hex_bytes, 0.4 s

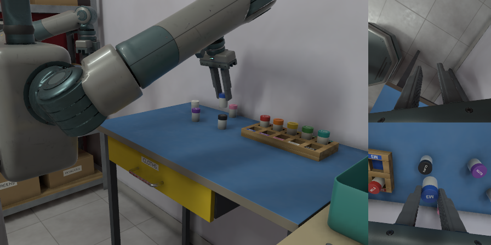R 146 259 1138, 23 95 20, -66 0 75, 32. L -385 249 1345, 0 100 0, 16 0 99, 30. Base. Camera 1155, 0 30 95, 100 -1 0

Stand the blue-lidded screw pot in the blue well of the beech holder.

7DB39482C800800800C67800800800800800800C3F800800800
